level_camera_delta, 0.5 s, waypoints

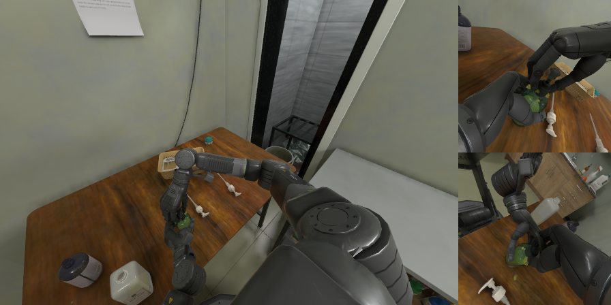R -175 547 301, 0 100 1, -46 1 -89, 19, tips 14 32 124, 21 68 126, 4 64 125, -12 61 122, -28 62 109. L -173 599 308, 15 42 90, 99 0 -17, 47, tips 16 -13 124, 21 -73 125, 4 -77 125, -13 -78 121, -27 -88 110. Base. Head -42 38. Camera 674, 1 63 78, 100 -1 0

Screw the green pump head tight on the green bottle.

R503500498500610500485t504514495i499484496m500495498r500498500l500498500 L501500500499500500485t500470494i500518496m500509497r500504500l500499500 B500500500
